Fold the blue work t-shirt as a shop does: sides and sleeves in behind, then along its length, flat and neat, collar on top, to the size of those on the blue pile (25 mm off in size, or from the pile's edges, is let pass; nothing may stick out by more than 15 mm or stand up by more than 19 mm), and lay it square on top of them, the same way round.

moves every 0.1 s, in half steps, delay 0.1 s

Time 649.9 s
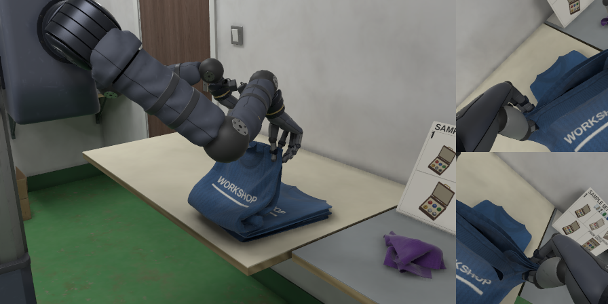C519 R533617577485598491580517558002t516533626i524549625m503552627r487547621l473549609e499577491 L505617621485598490414483451003t516466624i519448626m504449625r487453622l472451609e412574630

hold
hold
hold
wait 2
R502498501 L502498501
R507498502 L507498502
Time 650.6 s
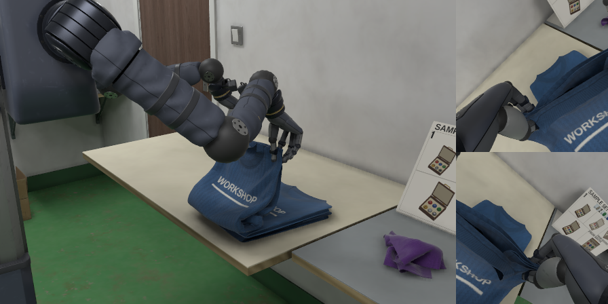C519 R534617577485598490580517558002t516533626i524549625m503552627r487547621l473549609e499577491 L505617622485598490414483451003t516466624i519448626m504449625r487453622l472451609e412574630

R509498504 L509498504
R509498504 L509498504
R512498505 L512500505
R514498506 L514500506
R517498508 L515500508499500502500
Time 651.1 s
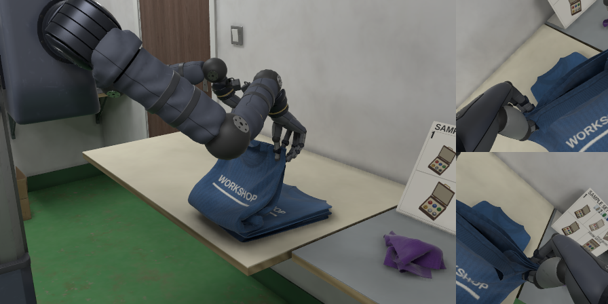C519 R537616579485598490580518558002t516533626i524549625m503552627r487547621l473549609e499575493 L508616623485598490414483451003t516466624i519448626m504449625r487453622l472451609e415573629

R519500507499500502500 L517498508
R517500508 L517498508
R515498508 L514500506
R512498505 L512500507
R509500504 L510500506
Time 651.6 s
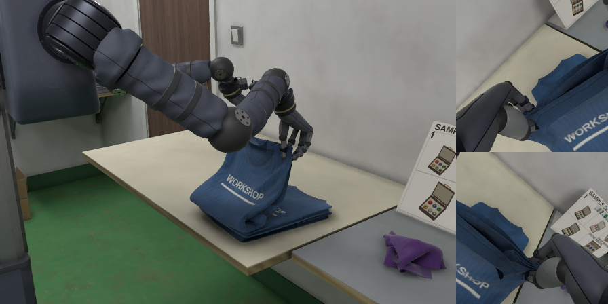C519 R541616581484598490580519558002t516533626i524549625m503551627r487547621l473549609e500573496 L512617625484598490415481451003t516466624i519448626m504449625r487453622l472451609e419571628

R507500504 L507500504
R505500505 L507500502
hold
hold
L498500501
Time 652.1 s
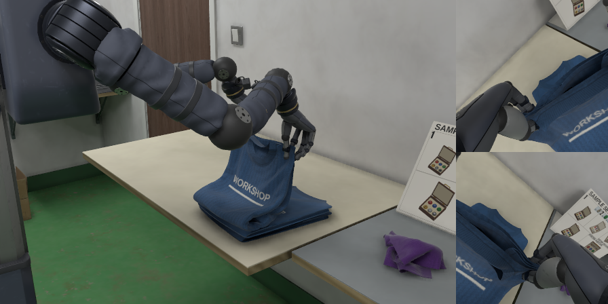C519 R542617581484598490579519558002t516533626i524549625m503551627r487547621l473549609e500573498 L514617626484598490415481452003t516466624i519448626m504449625r487453622l472451609e420571627

hold
hold
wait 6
R499500498 L498500499 B501500500
R497500497 L495500497 B502500500
R495500497 L495500497 B503500500
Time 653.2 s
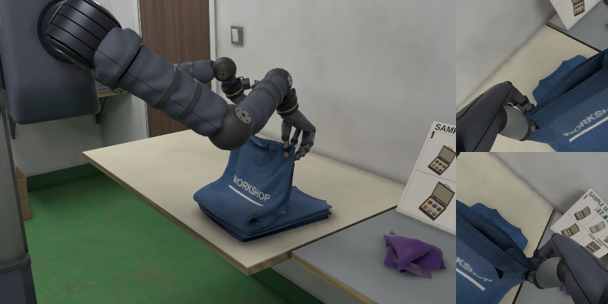C519 R542617581484598490580519558002t516533626i524549625m503551627r487547621l473549609e501573497 L513617626484598490415481451003t516466624i519448626m504449625r487453622l472451609e420571628

R493500496 L493498496 B504500500
R490500494 L490498494 B505500500
R488500493 L490500492 B506500500
R487500491 L487500491 B508500500
R487500491 L485500492 B509500500
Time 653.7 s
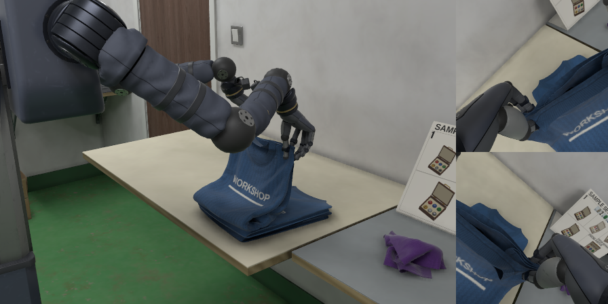C519 R542617581484598490580519558002t516533626i524549625m503551627r487547621l473549609e503574497 L513617626485598490415482451003t516466624i519448626m504449625r487453622l472451609e420572630

R485500492 L485500492499500502500 B509500500
R483500490 L485500490 B510500500
R480498487 L482498488 B511500500
R480498487e502504483 L480498487 B512500500
R480500487 L478500487 B512500500
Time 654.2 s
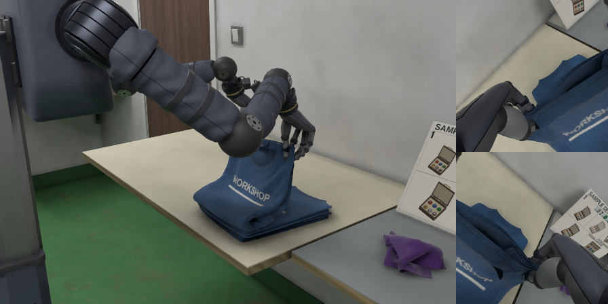C519 R542616581484598490580519558002t516533626i524549625m503552627r487547621l473549609e507576495 L514616626484598489415481451003t516466624i519448626m504449625r487453622l472451609e421574634

R478500487 L476500488e480502510 B513500500
R475500486 L475500486 B514500500
R475500484 L475500484 B514500500
R475500484 L475500484 B515500500
R475500484 L475498484 B516500500
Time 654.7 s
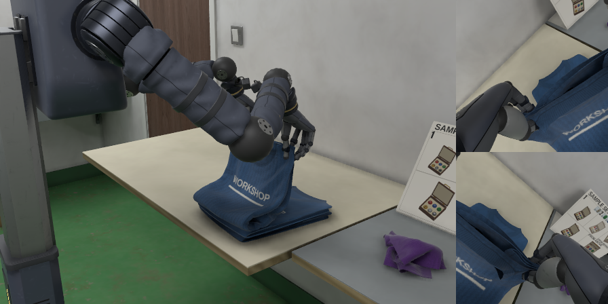C519 R542617581484598490580519558002t516533626i524549625m503551627r487547621l473549609e512579494 L513617626484598489415481452003t516466624i519448626m504449625r487453622l472451609e422575640

R474500482 L473500485 B516500500
R472500483 L472502483 B516500501
R471498483 L472500481 B516500501
R471500483 L471498483 B516500500
R471500483 L471498483 B517500500
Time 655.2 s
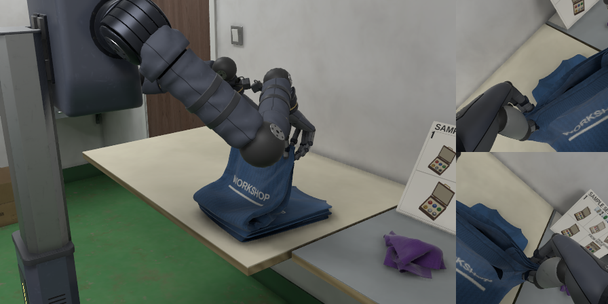C519 R542617581484598490580519558002t516533626i524549625m503551627r487547621l473549609e518581494 L513617626484598489415481451003t516466624i519448626m504449625r487453622l472451609e424577645

R472500483 L472500483 B517500500
R472500483 L472502483 B517500500
R472500483 L472500483 B517500500
R471500483 L472498481 B516500500
R472498483 L472498483 B516500500
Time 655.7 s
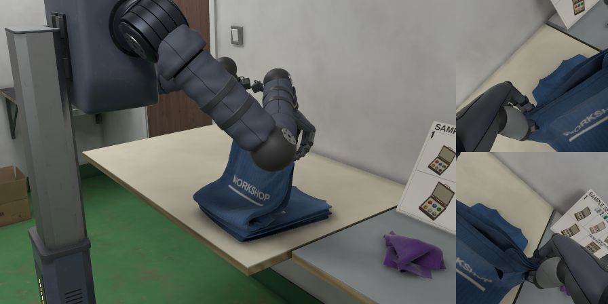C519 R542617582484598490579519558002t516533626i524549625m503551627r487547621l473549609e523584494 L513617626484598489415481451003t516466624i519448626m504449625r487453622l472451609e427579650

R472498481 L471500483 B516500500
R472500483 L473500485e483500505 B516500500
R475500484 L475500484e485498506 B515500500
R475500486 L475500484 B515500500
R475500486e498500486 L475500484 B514500500
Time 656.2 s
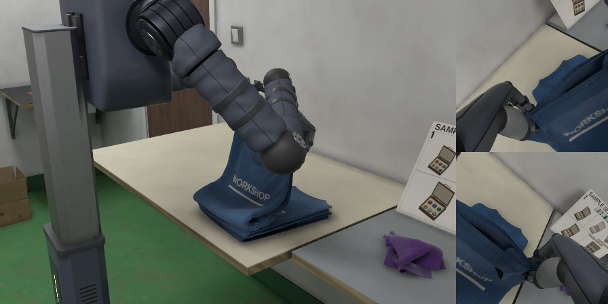C519 R542617582484598490579519558002t516533626i524549625m503551627r487547621l473549609e528585494 L513617626484598489415481451003t516466624i519448626m504449625r487453622l472451609e429580656

R475500486 L477498485 B513500500
R477500485 L478498487 B513500500
R480498487 L478500487 B512500500
R480498489 L480500489 B511500500
R480500489 L482500488 B511500500
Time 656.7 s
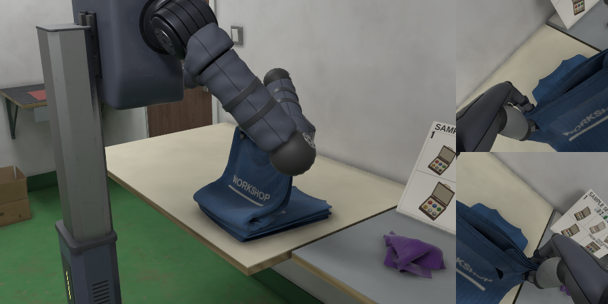C519 R542616582484598490579519558002t516533626i524549625m503551627r487547621l473549609e533586494 L513617626484598489415481451003t516466624i519448626m504449625r487453622l472451609e431580659

R483500490 L483500490 B510500500
R487500491 L485500490 B509500500
R487500491 L487498491 B508500500
R487500491 L490498492 B507500500
R490500492 L490500494 B505500500
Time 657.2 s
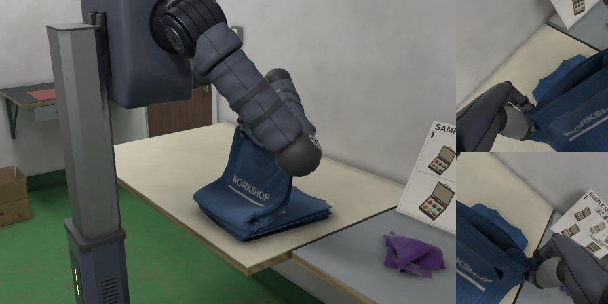C519 R542617582484598490579519558002t516533626i524549625m503551627r487547621l473549609e536587494 L514617626484598489415480451003t516466624i519448626m504449625r487453622l472451609e433581662

R492500494 L490500494 B504500500
R493498496 L493500496 B504500500
R493498498 L495500497
L498500499 B501500500
hold
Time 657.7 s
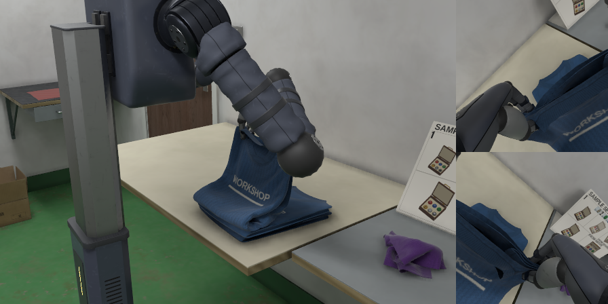C519 R542617582484598490579519558002t516533626i524549625m503551627r487547621l473549609e536587494 L514617626484598489415480451003t516466624i519448626m504449625r487453622l472451609e433581662

hold
hold
R500500500
hold
R502504501 L502504501
R508514506499500502500 L508514506499500502500
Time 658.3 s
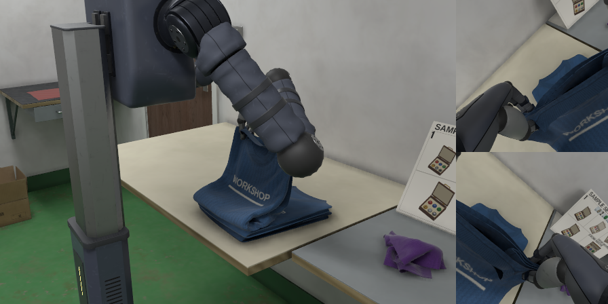C519 R542617582484598490579519558002t516533626i524549625m503551627r487547621l473549609e536587494 L514617626484598489415480451003t516466624i519448626m504449625r487453622l472451609e433581662

R515524510497500505500 L515524508497500505500
R520526511496500507500 L518526512495500505500
R520528511495500505500 L520526511495500505500
R518528512497500505500 L518526512497500505500
R516526512497500505500 L516526512497500505500
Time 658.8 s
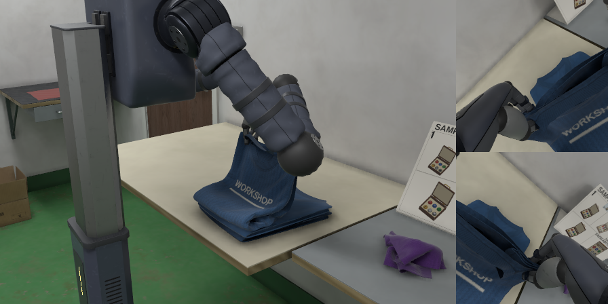C519 R546624584479597486578525557002t516533626i524549625m503551627r487547621l473549609e537587498 L518623629479597486416475452003t516466624i519448626m504449625r487453622l472451609e436582661

R516526512497500505500 L516526512497498505500
R516526512497500505500 L518526512497498505500
R518526512496500507500 L518528512495500505500
R518526512496500507500 L518528512496500507500
R518528514496500507500 L518526514496500507500
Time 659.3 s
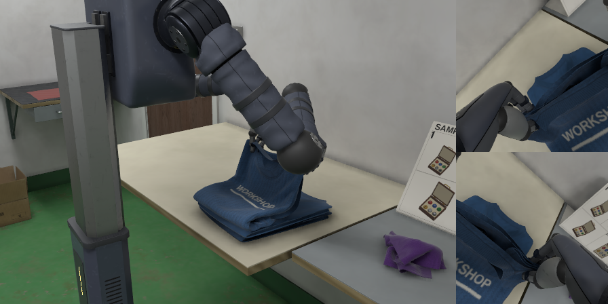C519 R551631588473595483577532556002t516533626i524549625m503551627r487547621l473549609e537588502 L522631632474595483418468453003t516466624i519448626m504449625r487453622l472451609e440583659

R518528514495500505500 L516526512495500505500
R518526512497500505500 L516528514495500505500
R518526512498500507500 L518528512496500507500
R518526512496500507500 L518526512498500507500
R518526512495500505500 L515524510497500505500
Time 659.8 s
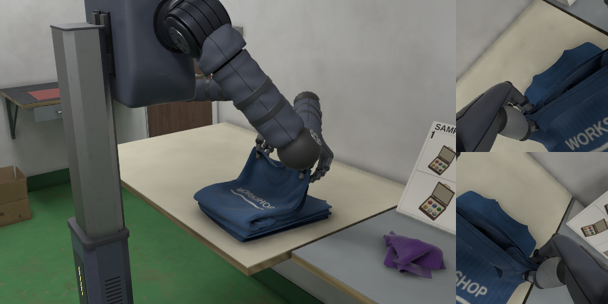C519 R556639591467592479574539555002t516533626i524549625m503551627r487547621l473549609e538588509 L527639635467592479420461454003t516466624i519448626m504449625r487453622l472451609e446584657

R516524512495498505500 L514522513495498505500
R513522511496500507500 L514522513495498505500
R513520511496500507500 L515520508496500507500
R513518509495500505500 L513520509496500507500
R513518509495500505500 L513520509496500507500
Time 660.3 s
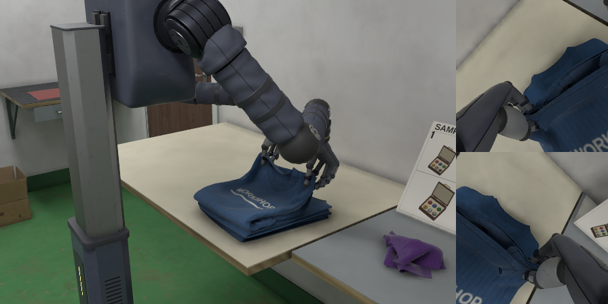C519 R560645594461589475571546553002t516533626i524549625m503551627r487547621l473549609e538586516 L531645638461589475423454456003t516466624i519448626m504449625r487453622l472451609e452584655

R513518509496500507500 L511518509496500507500
R513518509496500507500 L510516508496500507500
R510516508496500507500 L510516508496500507500
R510514508496500507500 L510516508495500505500
R510514508496498507500 L510514508495500505500
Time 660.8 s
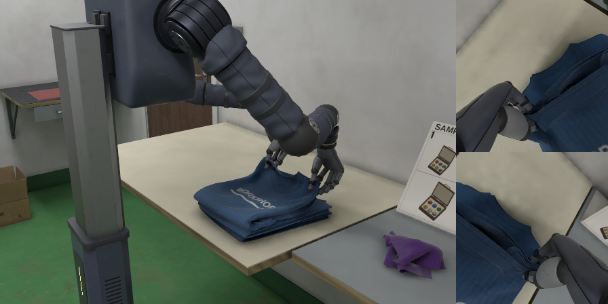C519 R563650596455584471567554551002t516533626i524549625m503551627r487547621l473549609e539584524 L534650640455584471427446458003t516466624i519448626m504449625r487453622l472451609e458583652

R510514508496498507500 L510514508496500507500
R508512506495500505500 L508510506496498507500
L502506501
L500502500
hold
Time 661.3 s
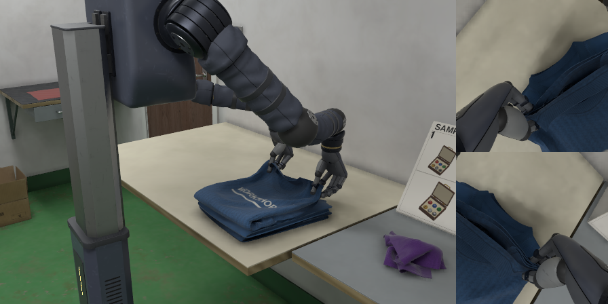C519 R564652598451581467564559549002t516533626i524549625m503551627r487547621l473549609e539583529 L535652642451581467430441459003t516466624i519448626m504449625r487453622l472451609e463582650

hold
hold
hold
hold
R505504503499500502500 L503504503499500502500
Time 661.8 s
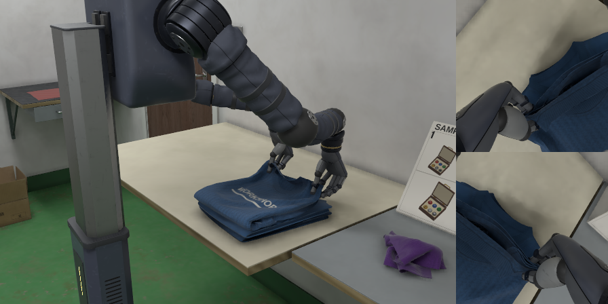C519 R564652598451581468565558549002t516533626i524549625m503551627r487547621l473549609e539583529 L535652642451581468430442459003t516466624i519448626m504449625r487453622l472451609e463582650

R508508506497500505500 L505506505497500505500
R508508508497500505500 L509508504495500505500
R510510506497500505500 L509508504495500505500
R508508506497500505500 L505508505497500505500
R505508505497498505500 L505508505497500505500
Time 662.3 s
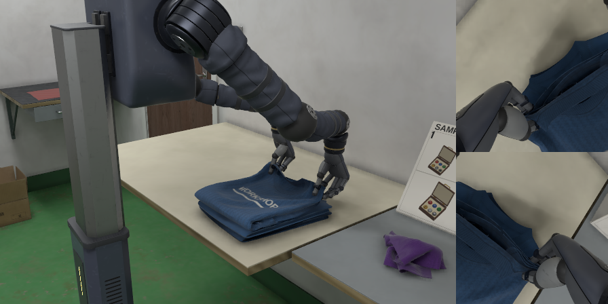C519 R566655599448578466562563548002t516533626i524549625m503551627r487547621l473549609e539579537 L537654643448578465433437461003t516466624i519448626m504449625r487453622l472451609e468580647

R505506503497498503500 L504508505497500505500
R505508503497500503500 L505508503497500503500
R505508503497500503500 L505508503497500503500
R505506503497500505500 L505506503499500504500
R503506503 L502506501499500504500
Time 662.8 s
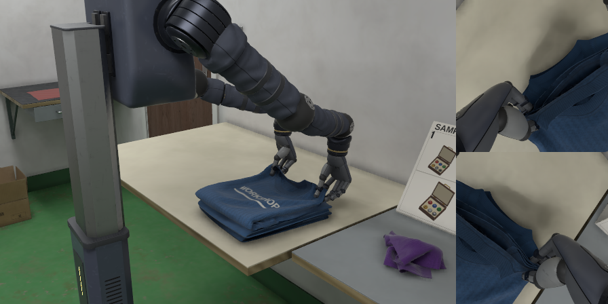C519 R568657600445575463559566546002t516533626i524549625m503551627r487547621l473549609e539575545 L538656644445574463435433463003t516466624i519448626m504449625r487453622l472451609e474578644

R503506503499500502500 L501506502499500502500
L502502499498500501500
hold
L500500500
hold
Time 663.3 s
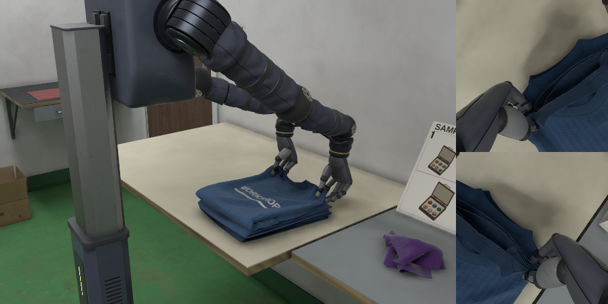C519 R568658600443573462558568545002t516533626i524549625m503551627r487547621l473549609e539573548 L538657644443573462436432464003t516466624i519448626m504449625r487453622l472451609e475577643

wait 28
R498500501 L499500502
R496500501 L499500504500502500500
R494500502500502500500 L499502504
R495500504 L499500504
R495500504 L498500507500502500500
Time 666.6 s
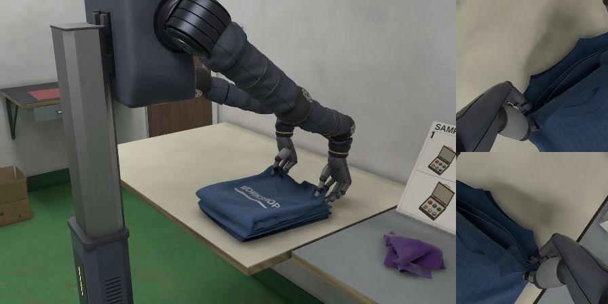C519 R567658601443573463558568545002t516533626i524549625m503551627r487547621l473549609e538574547 L538658645443573462436432464003t516466624i519448626m504449625r487453622l472451609e476577644

R495498504500502500500 L498500507
hold
hold
hold
hold
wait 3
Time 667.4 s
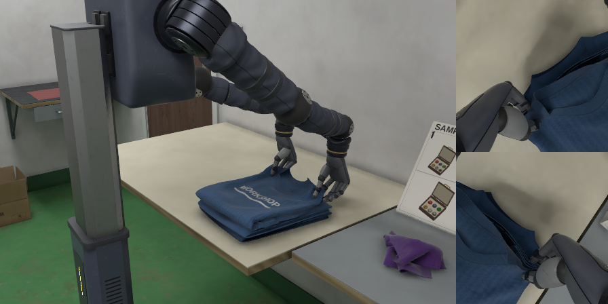C519 R566657601443573463559568544002t516533626i524549625m503551627r487547621l473549609e538574547 L538658645443573463436432465003t516466624i519448626m504449625r487453622l472451609e476577644

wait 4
R498500499t501529490i496489496m501492496r500502501l499502501 L500498500502500499500t501479493i501512496m500505498r500498500l500499500
R498498499501500498500t500511496i498503500m500507499r499515503l494513504 L498498499503500497500t500495498i502496500m500491501r499488502l496489503
R499496498507500488500t499485499i500525502m500527500r497532503l497527503 L498496499509500487500t499517501i503475502m500476502r499470502l497471503
R498496499515500477500t500471499i499536500m501536499r498535501l502535499 L499494498515502477500t499528500i502465499m500464500r498462500l500466500
R495496497517500472500t500466498i499536498m501530498r501523499l504526497 L498494499517500472500t499531499i501466497r500472498l502474498e438520531
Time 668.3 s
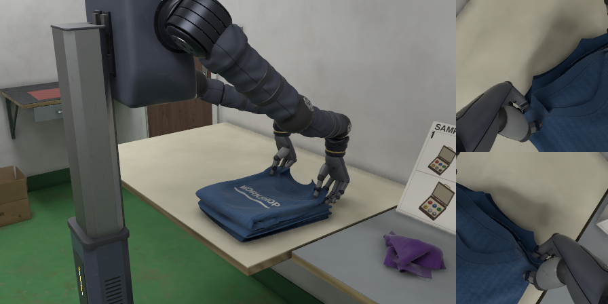C519 R567657601450580467565560548032t515524626i523570628m503571627r485574624l469573612e538580537 L538657646450580468430441461033t515478625i521432629m504428627r486427624l468426613e468580647

R496496499517500472500t500480498i499520497r500517497l503516497 L499496498517500472500t500518499i500478496m500484498r502486498l502486497
R500502500516500477500t500494499i499512498m501510499r502508498l502505499e498520447 L502500499515500477500t500506499i500487496m501492498r502494499l502492498
R503502503514500482500i499507498m500502500r501505499l501502499 L504500501511500480500i500495499
R505502505510500485500i499505499m500499500l500502499 L505500503510500483500t500499500i500499500m500499500
R503502503509500487500i500501500 L505500503509500487500i500503501
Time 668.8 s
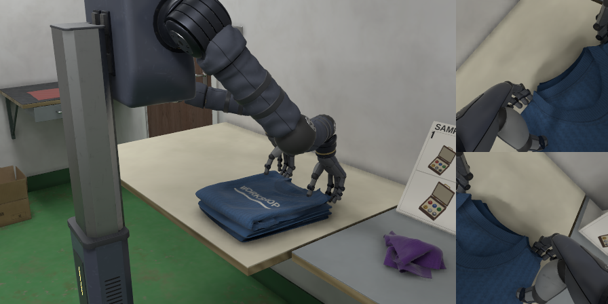C519 R567657602469593480575537555071t515505625i521591624m504590625r487589622l473587610e537586524 L539657646469593480419463454071t515495624i521408624m504410625r488411622l472410609e456584652

R502498501508500490500i500499501l499504499 L503498503508500490500
R502498501506500490500i500497501 L502500501506500490500m500501500
R505500503504500493500i500497501 L504500501506500490500
R505500503504500493500 L504500501504500493500
R505500503504500493500 L505500503505500495500
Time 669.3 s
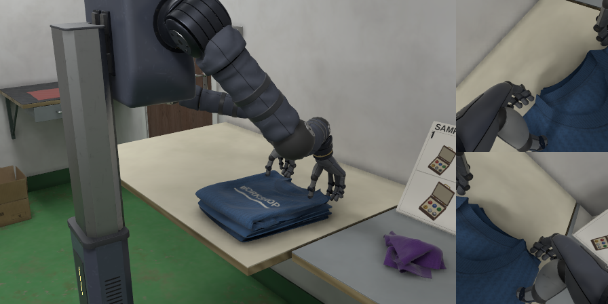C519 R568657603477596485578527557069t515505625i521589625m504588625r487589622l472591609e536587521 L541657647477596486416473452069t515495624i521411625m504411625r488411622l472410609e453585652

R503500503505500495500i500499500 L505500503505500495500
R503500503505500495500 L504500501503500495500
R505500503503500495500 L502500501503500495500
R505500503503500495500 L505500503503500495500
R503500503 L505500505503500495500
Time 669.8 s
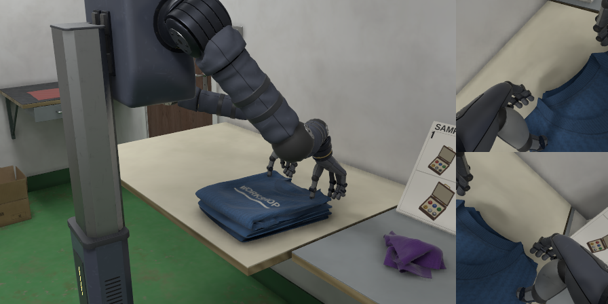C519 R570657604482598488579521557068t515505625i521588625m504588625r487589622l472591609e536588520 L542657648482598489415479452069t515495624i521411625m504411625r488411622l472410609e452585652

R503500503501500498500 L505500503
R505498505503500495500 L503500503501500498500
R505500503 L505500503503500497500
R502500501501500498500 L505500503503500497500
R503500503501500498500 L504500501501500498500
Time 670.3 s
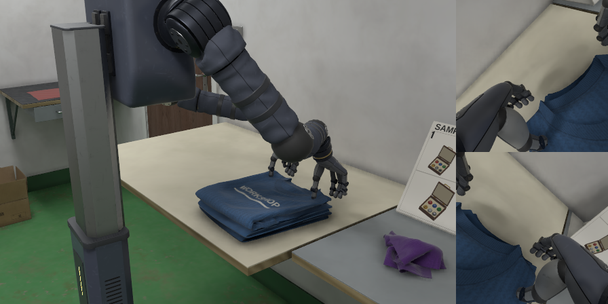C519 R571657605485598490580518558068t515505625i521588625m504588625r487589622l472591609e535588520 L544657649485598491415483451069t515495624i521411625m504411625r488411622l472410609e452586652

R503500503 L502500501
hold
hold
hold
R502488499 L502486501
R502474501 L502472501
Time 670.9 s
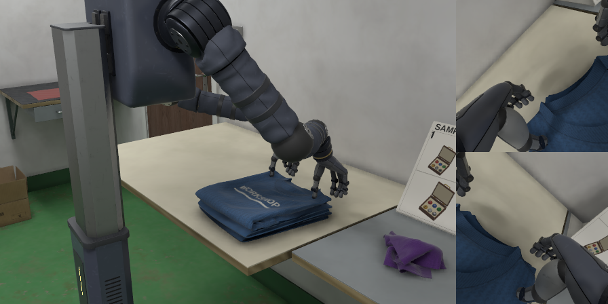C519 R572657605485598490580517558068t515505625i521588625m504588625r487589622l472591609e536588520 L544657649485599491414483451069t515495624i521411625m504411625r488411622l472410609e452585652

R502464501 L501466502
R499462498 L498464501
R497456488500502500500 L490456501
R494452479499502502500 L478450502498498501500
R487448466e517492462 L461446500497496503500e467484532
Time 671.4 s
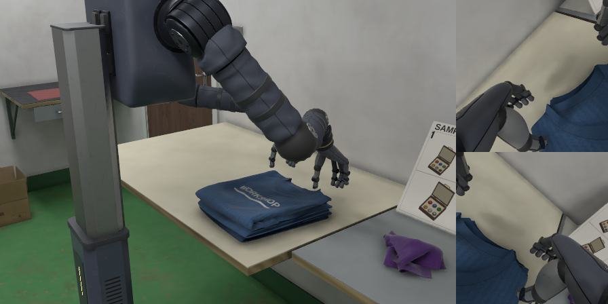C519 R572646604485598491580517557068t515505625i521588625m504588625r487589622l472591609e538587515 L543646649486599491415483451069t515495624i521411625m504411625r488411622l472410609e449583656

R482444455496502501500 L450444499
R478446450497502503500 L446448498497498503500
R477452452497502503500 L445454496
R476460457 L451458495499498502500
R476466459498502501500 L454464490
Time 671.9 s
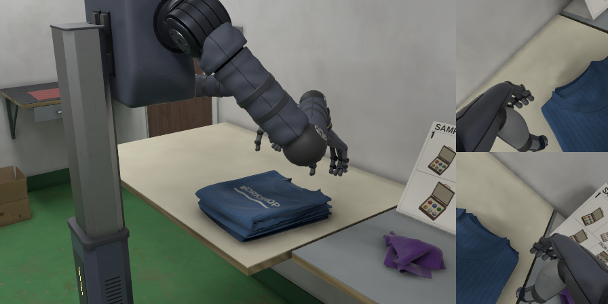C519 R566632592484598489581520555068t515505625i521588625m504588625r487589622l472591609e540585502 L529632649484598489416481449069t515495624i521411625m504411625r488411622l472410609e437579664

R474470459 L456470489
R473470462500502500500 L455472487
R469474461 L453474486500498500500
R467476461498502501500 L452476484
R466480460498504501500 L452480482
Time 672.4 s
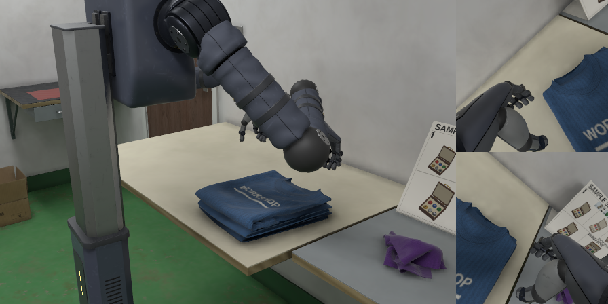C519 R558624581484598489582520554068t515505625i521588625m504588625r487589622l472591609e539584492 L516623645484598488417481448069t515495624i521411625m504411625r488411622l472410609e426577667

R468484465e497494466 L456486483499500502500
R480494479 L474492488
R494498493 L493498496
hold
hold
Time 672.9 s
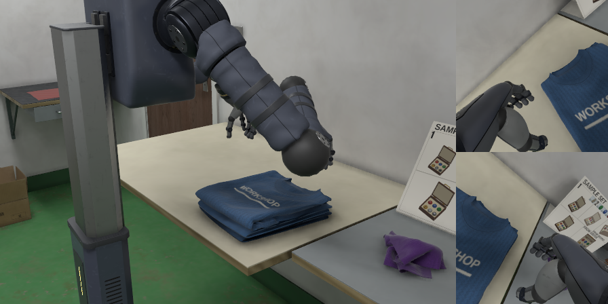C519 R553621574484598489583520553068t515505625i521588625m504588625r487589622l472591609e538583487 L509621642484598488417480448069t515495624i521411625m504411625r488411622l472410609e422575668

L500500500
hold
hold
L499498498
R500500500
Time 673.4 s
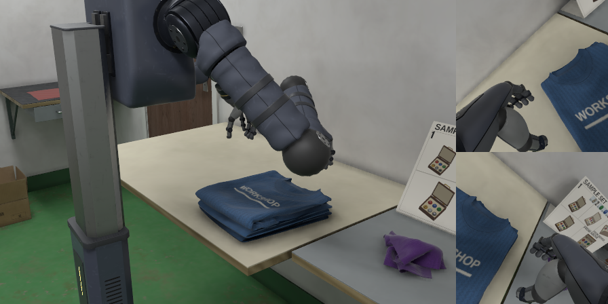C519 R553621574484598488583520553068t515505625i521588625m504588625r487589622l472591609e538583487 L509621642483598488417479448069t515495624i521411625m504411625r488411622l472410609e422575668

hold
hold
hold
B493500500
B480500500
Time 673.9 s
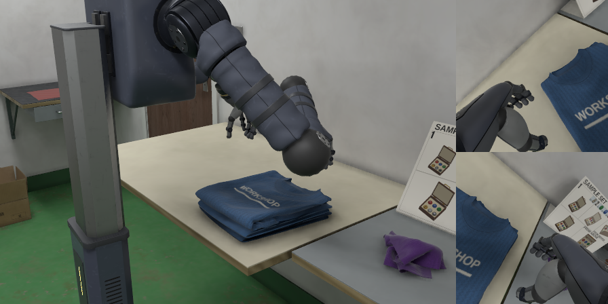C519 R552621574483598488583520553068t515505625i521588625m504588625r487589622l472591609e537583487 L508621642483598488417479448069t515495624i521411625m504411625r488411622l472410609e421575667

B467500500
B456500500
B447500500
B441500500
B440500500
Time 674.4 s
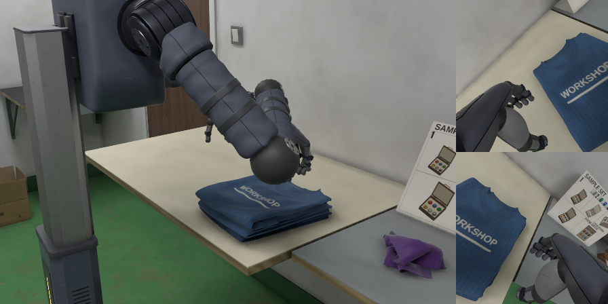C519 R530621561484598488583520553068t515505625i521588625m504588625r487589622l472591609e516583473 L486620628483598488417479448069t515495624i521411625m504411625r488411622l472410609e400575654

B442500500
B447500500
B455500500
B466500500
B479500500
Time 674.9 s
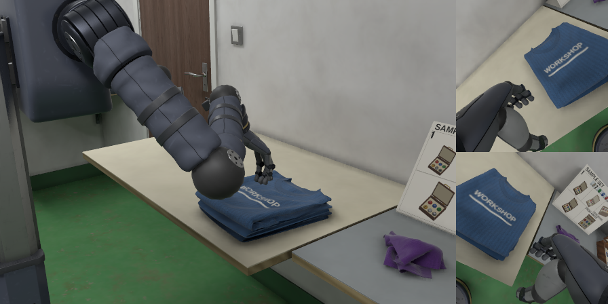C519 R507620546484598489583520553068t515505625i521588625m504588625r487589622l472591609e493583459 L463620614484598488417480448069t515495624i521411625m504411625r488411622l472410609e377575640

hold
L508504506
hold
hold
hold
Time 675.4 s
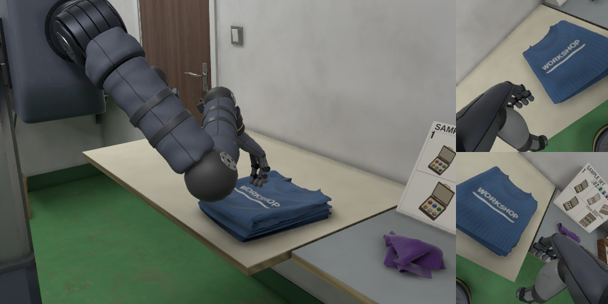C519 R507621546483598488583520553068t515505625i521588625m504588625r487589622l472591609e491583458 L462621614483598488417479448069t515495624i521411625m504411625r488411622l472410609e375575639

hold
Lt506496501i500496500m500499500
Lt532480499i501484497m500490501r499495500l500498499
Lt553455486i503464488m500471500r499483498l498495498
Lt550433468i505455477m500452489r497463490l493481491
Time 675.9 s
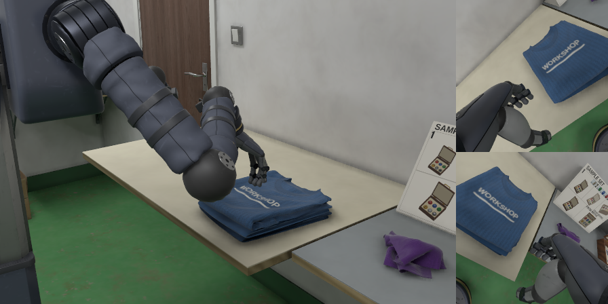C519 R506621546483598488583520553068t515505625i521588625m504588625r487589622l472591609e491583458 L462621613483598488417479448066t545478624i522395622m504400627r487405622l472410609e375575639

Lt518424454i504464477m500448477r496457483l489470481
Lt489439459r497467483l489470477
Lt481465476i501492492l494483484
Lt488486490i501496496m501494494r499491492
Lt494496498r499494493l499497496
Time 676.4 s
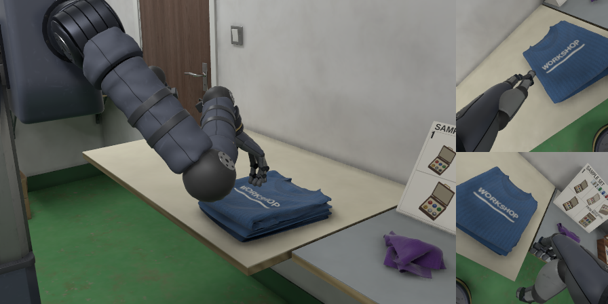C519 R506621546484598488583520553068t515505625i521588625m504588625r487589622l472591609e491583458 L462621613483598488417479448029t558397574i526358598m504348604r483360603l461379588e375575639

Rt506503501i501504500m500501501 Lt497499501l499498497
Rt534522498i502519496m500512501r500505500l500501500 Lr499498497
Rt553547485i503534489m500532499r499517499l497508497 Ll499498497
Rt549569466i505544477m500554485r497536491l493516492 Lt501500500r500497497l500498497
Rt516576454i504536477m500547481r496542482l490527482
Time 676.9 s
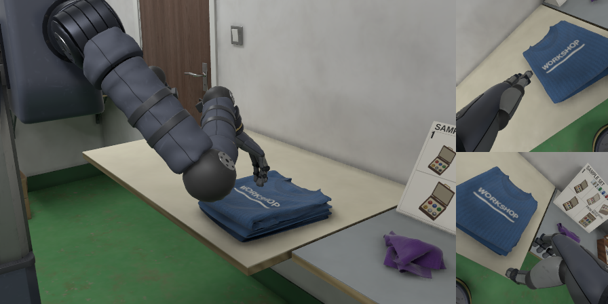C519 R506621546484598488583520553060t567545613i524621615m504620624r486607621l469598606e491583458 L462621613483598488417479448030t556396574i527357597m505346602r482357600l460379588e375575639

Rt491558461r497536478l491525480 Lt499500500r500497497
Ri501509491m501511491l494516485 Lt497499500r500498497l499498497
Rt487510495m501507492r499510491
Rt492504499l499503497 Lt496499500
R501512502503498495500t496502500i500501499m500503496 L503512497503502495500t501500500r500499498
